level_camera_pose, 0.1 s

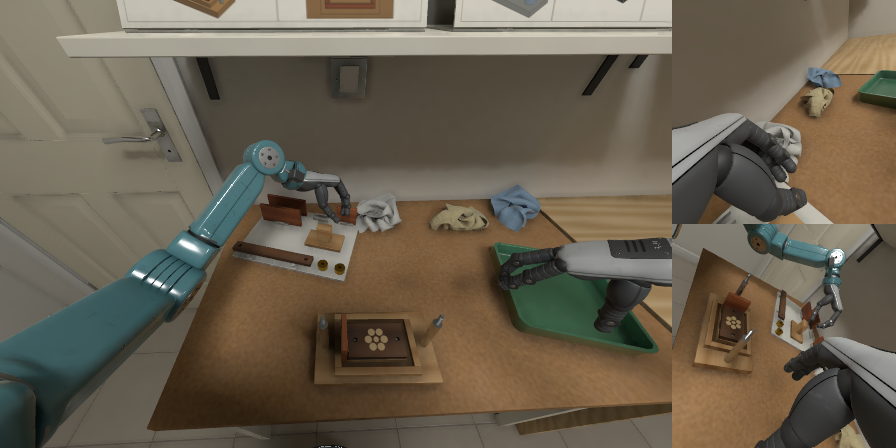R 316 307 162, 0 100 0, -81 0 58, 96, tips 15 -12 123, 21 106 124, 4 106 125. L 11 369 430, 41 86 -31, -65 4 -76, 19, tips 15 -30 125, 21 -64 126, 4 -64 126. Base. Head 11 43. Camera 499, 0 68 73, 100 0 0
R579577291500600500419500558096t500500500i500500500m500500500 L503592358541586469435504424019t500500500i500500500m500500500 B500500500 E500500

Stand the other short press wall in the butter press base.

L503593364546585474447503416019
